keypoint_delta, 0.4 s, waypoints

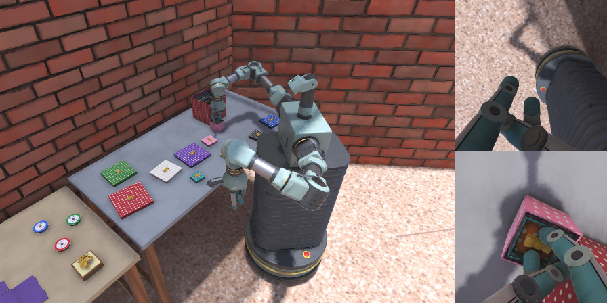R -67 1044 1559, -1 100 2, -71 -2 71, 31, tips 0 34 130, 16 9 154, -16 10 155. L 20 851 732, 0 100 0, -76 0 66, 32, tips 0 -34 130, 16 -14 157, -15 -7 155. Base. Camera 1936, 0 64 77, 100 1 0

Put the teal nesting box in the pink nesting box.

R500512500512501487485500513t500500500i515501502m485502502 L500500500497500503503500497t500500500i500500500m500500500 B500500500
